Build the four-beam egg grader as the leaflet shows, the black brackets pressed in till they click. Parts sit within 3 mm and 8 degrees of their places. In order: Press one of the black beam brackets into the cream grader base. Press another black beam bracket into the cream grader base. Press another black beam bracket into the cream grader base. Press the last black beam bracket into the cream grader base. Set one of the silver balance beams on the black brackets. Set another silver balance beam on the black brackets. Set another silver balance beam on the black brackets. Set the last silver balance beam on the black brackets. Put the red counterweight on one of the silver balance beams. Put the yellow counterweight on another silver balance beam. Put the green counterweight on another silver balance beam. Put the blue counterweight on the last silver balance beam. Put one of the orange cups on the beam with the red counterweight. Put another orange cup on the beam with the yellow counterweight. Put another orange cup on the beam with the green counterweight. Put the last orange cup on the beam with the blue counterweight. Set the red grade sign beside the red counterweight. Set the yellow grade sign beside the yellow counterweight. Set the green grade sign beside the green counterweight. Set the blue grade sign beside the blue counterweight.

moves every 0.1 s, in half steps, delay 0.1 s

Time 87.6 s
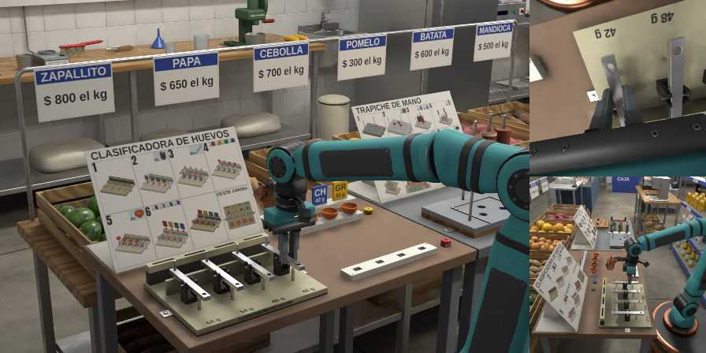C519 R512683625499600501417500445015

hold
R501500497500500500531
hold
hold
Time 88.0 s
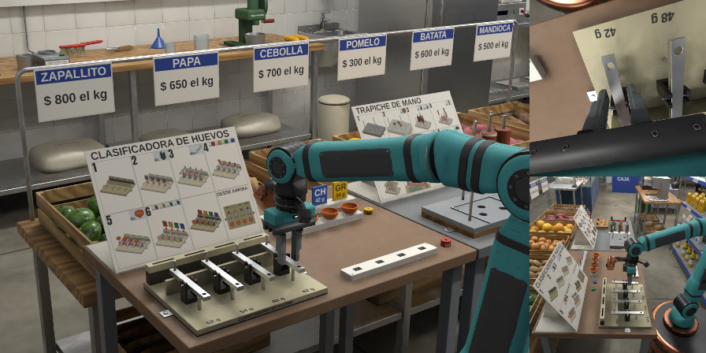C519 R512683625499600501416500445046

hold
R503484501
R509462504
R534450517
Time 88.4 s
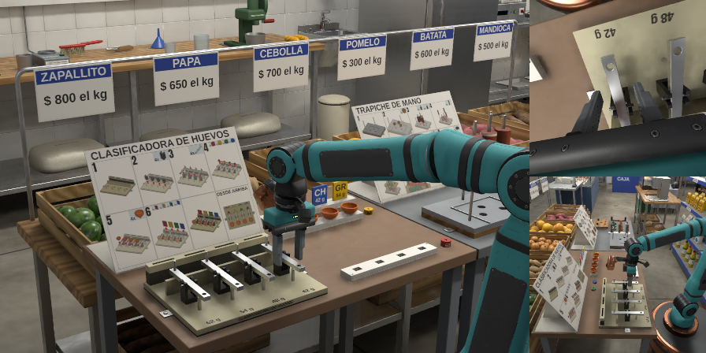C519 R512681625499600501417500445046

R572462533
R606482550
R623500559
R626508564
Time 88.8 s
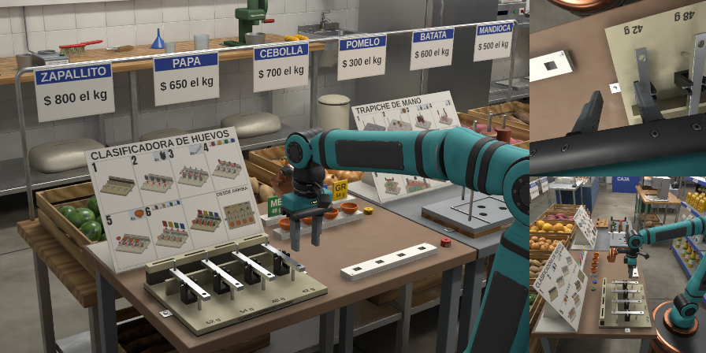C519 R527677633498600500416499445046

R626512564501500497500
R627514563
R626516561
R627516563
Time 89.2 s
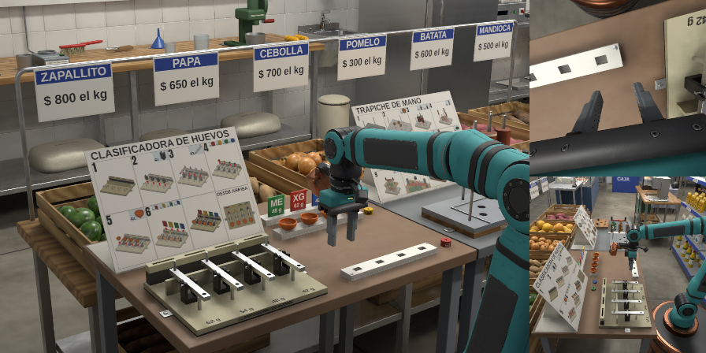C519 R549679644499600500416499445046

R627516563
R627516563
R626516561
R626516561
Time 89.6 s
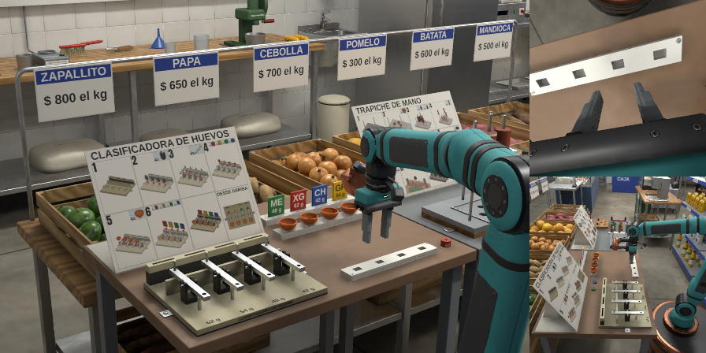C519 R570682655498600500416499445046

R627516563
R627516563500500496500
R627516563
R625516562
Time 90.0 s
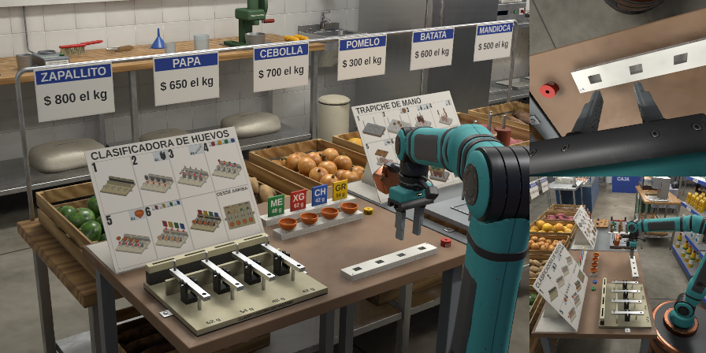C519 R592685666499600499416499445046

R624518561501498497500
R608516554
R585518540
R555512525
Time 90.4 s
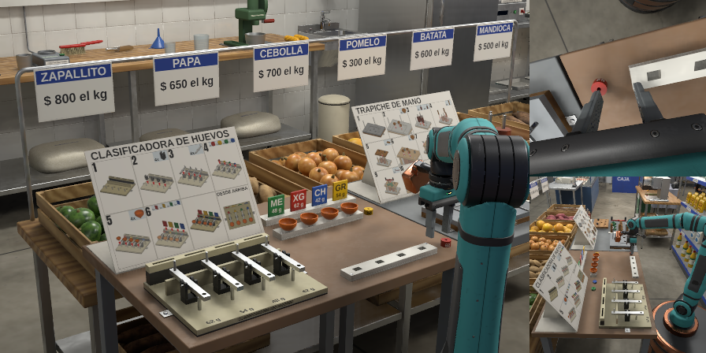C519 R611688676499600499417499445046

hold
hold
R500498500
hold
hold
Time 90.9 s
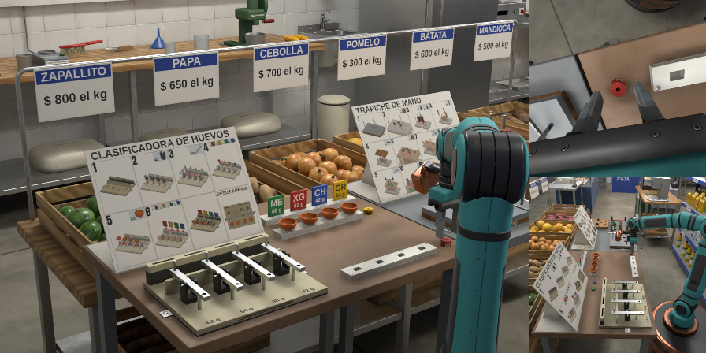C519 R615689678500600500417500444046

hold
hold
R498498497
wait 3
R497514499
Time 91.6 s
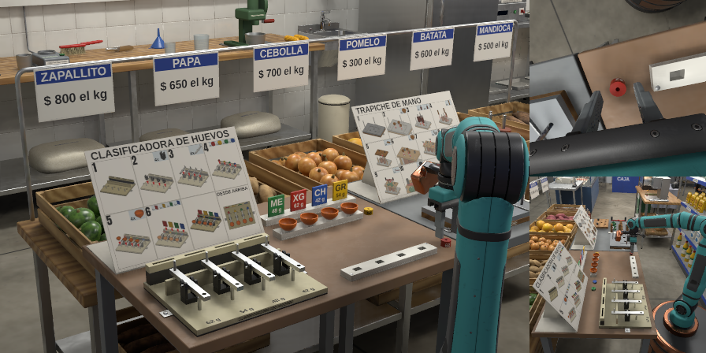C519 R615689678500600500417500444046

R498530501
R498540501
R500534500
R499518498
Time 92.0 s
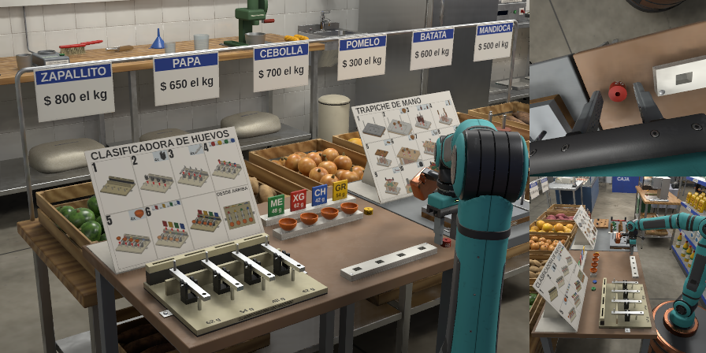C519 R614695678500600499417500444046

hold
hold
hold
R499498498500500500469
hold
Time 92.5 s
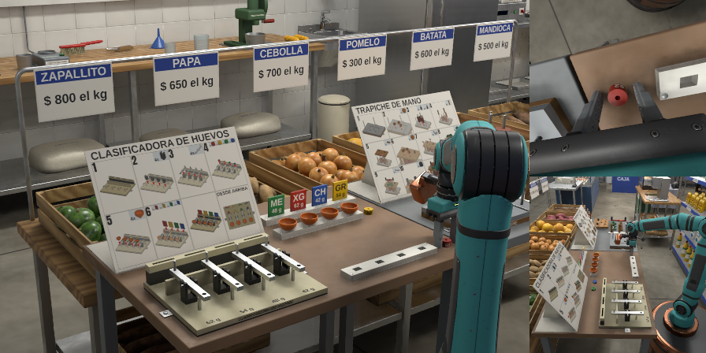C519 R614696678500600500417500444046

hold
hold
R500494496
R497472495
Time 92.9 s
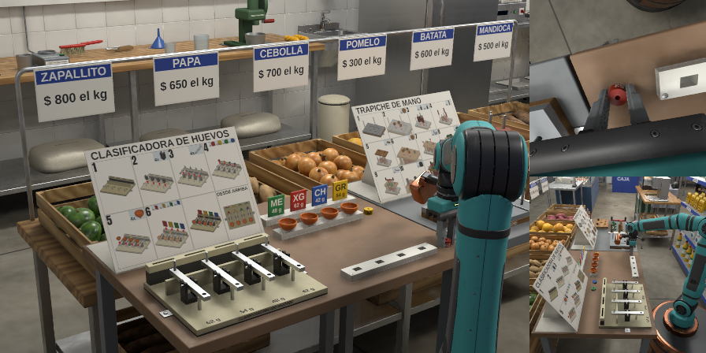C519 R614696678500600499417500444025

R491444494
R470414485
R446400477
R415410465
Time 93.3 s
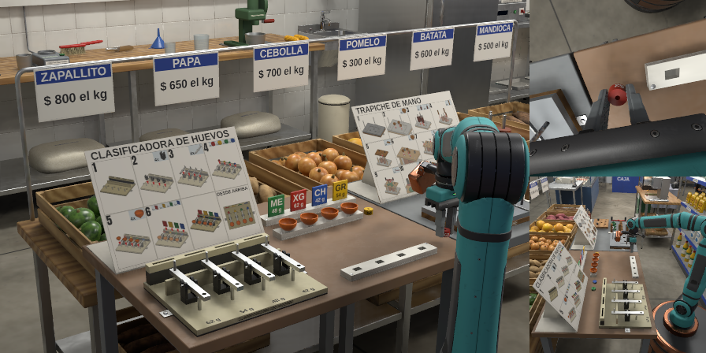C519 R610685676500600499417500444025

R397428457
R384456451
R377470448
R373484446
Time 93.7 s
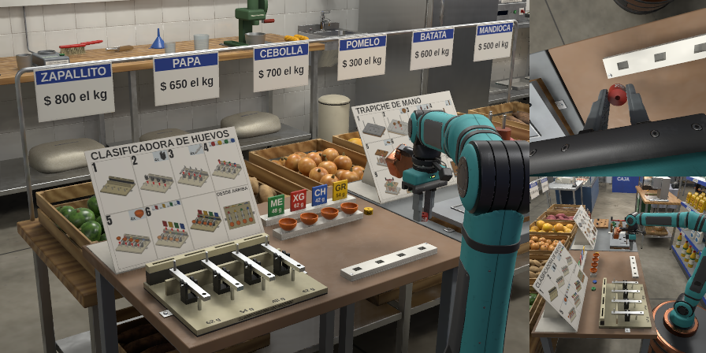C519 R591675669501600500417501444025

R371488445
R372492447
R372492447
R373494446
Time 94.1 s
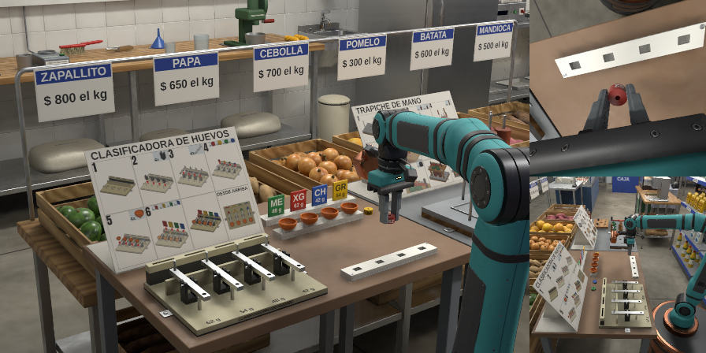C519 R569673660501600500417501444025

R373494446
R373494446
R372494447
R372494447
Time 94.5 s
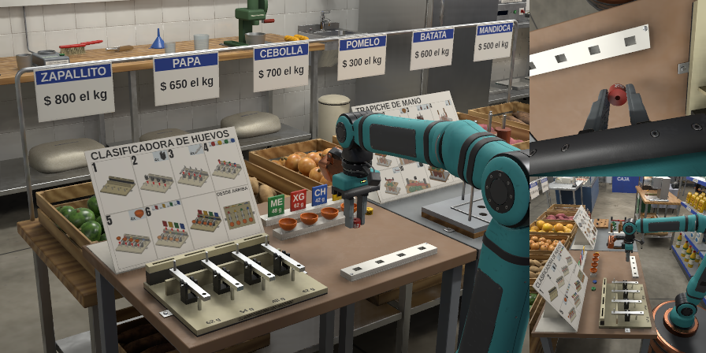C519 R547672650501600500417501444025

R372494447
R372494447
R372494447
R372494447
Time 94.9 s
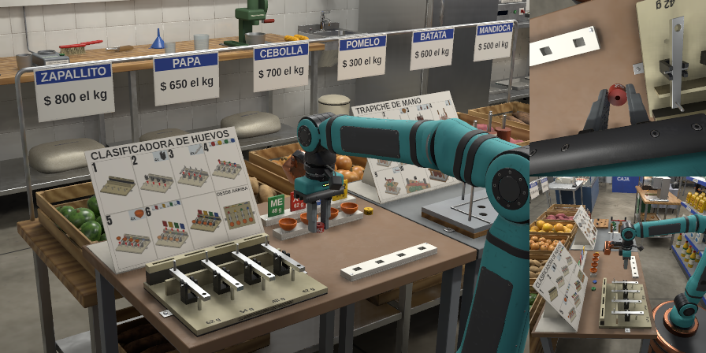C519 R524671641501600500417501444025

R372494447
R372492447
R372494447
R372494447
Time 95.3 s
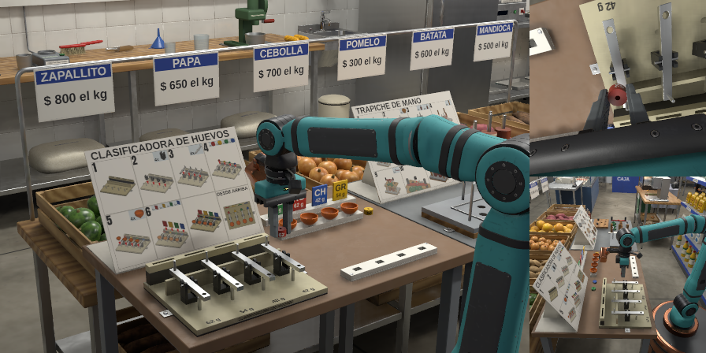C519 R502670632501600500417501444025

R372494447
R372494447
R372494447
R372496447
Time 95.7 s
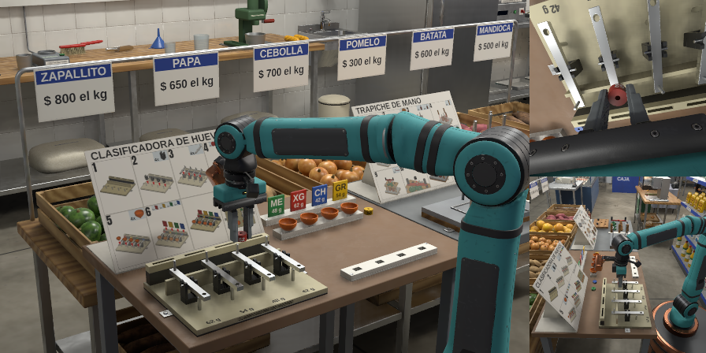C519 R480669623501600500417501444025

R373498449
R375504449
R384510451
R408518460
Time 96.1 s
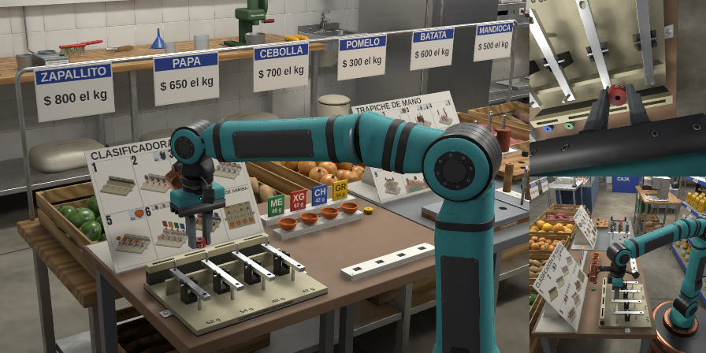C519 R458670614501600500417501444025

R437522473
R468518486
hold
hold
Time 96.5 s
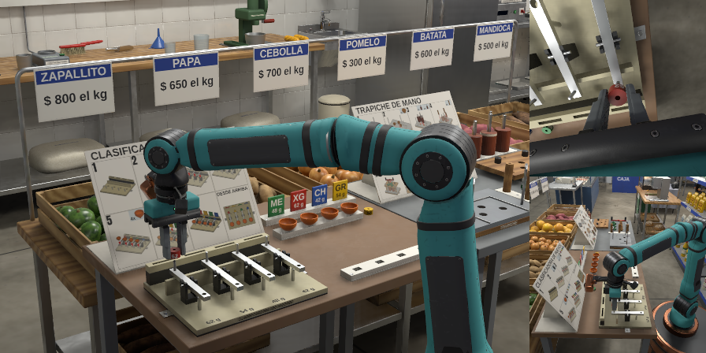C519 R449673611501600500417501444025

hold
hold
hold
R503496501
R505496501
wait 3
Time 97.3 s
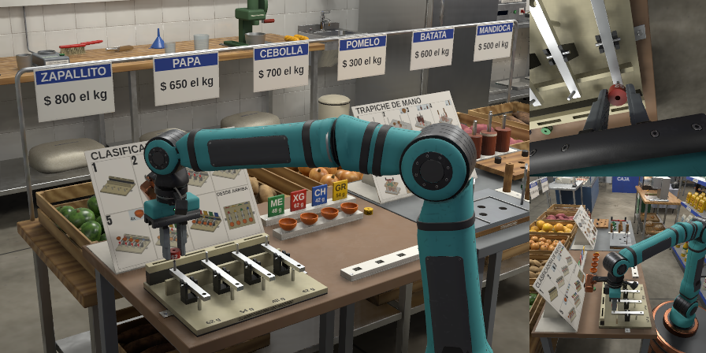C519 R450673611501600500417500444025

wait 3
R501502497
R502510496
R502514496
R503516498
R502514499
